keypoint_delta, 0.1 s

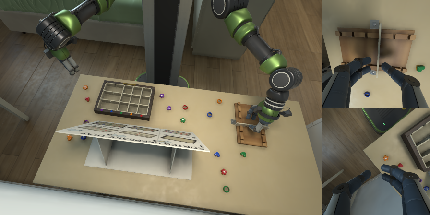R -378 615 520, 0 100 1, 78 0 -63, 22, tips 0 -20 146, 12 19 146, -12 19 146. L 402 673 306, 1 99 10, -18 10 -98, 23, tips 0 20 146, 12 -19 147, -12 -19 146. Base. Camera 730, 3 88 48, 100 -3 0

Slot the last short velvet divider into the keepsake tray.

R500500500496500503503500497t500501500i500500500m500500500 L517510495504500499500500500t500500500i500500500m500500500 B500500500
